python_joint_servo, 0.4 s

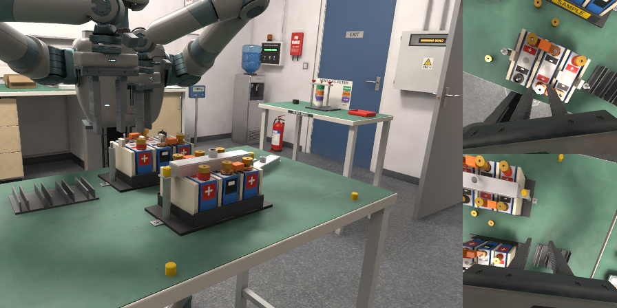R joints 111 32 -97 101 -72 91 -127, 584 -140 203, 0 0 -100, 26 -97 0, 44. L joints 124 12 -102 138 -69 64 161, 321 10 148, 1 0 -100, 69 -72 0, 35. Torso joints 650. Base. Camera 1440 -287 378, -85 46 -26, 47 88 5
right.servo_j([1.943, 0.560, -1.697, 1.767, -1.250, 1.583, -2.213])
right.gripper.move(0.044)
left.servo_j([2.168, 0.210, -1.786, 2.404, -1.210, 1.110, 2.808])
left.gripper.move(0.035)
torso.move(0.650)
base.move(0.000, 0.000, 0.000)

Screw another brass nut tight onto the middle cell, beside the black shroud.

right.servo_j([1.943, 0.560, -1.697, 1.768, -1.250, 1.582, -2.212])
left.servo_j([2.039, 0.239, -1.669, 2.407, -1.252, 1.247, 1.889])
left.gripper.move(0.000)
